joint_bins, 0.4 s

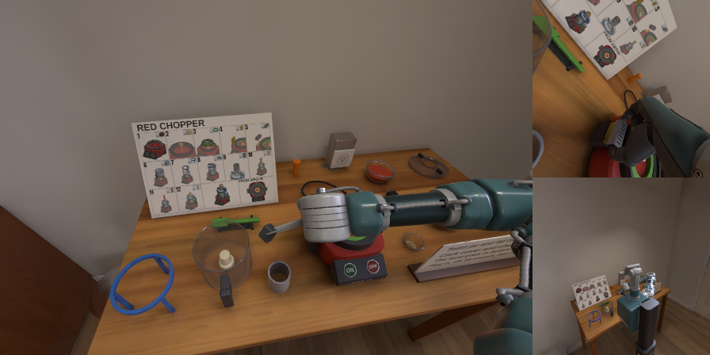R joints 94 58 -103 139 44 -92 77, 430 -182 95, 1 -30 -95, 100 0 1, 29, tips 14 15 124, 14 74 125, 7 45 63, -10 43 56, -22 41 51. Torso joints 684. Base. Camera 136 -16 553, 74 -11 -67, -15 -99 0

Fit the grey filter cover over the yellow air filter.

123 126 126 124 124 130 128 38 128 128 128 128 128 128 128 128 128 128 128 128 128 128 128 128 128 128 128
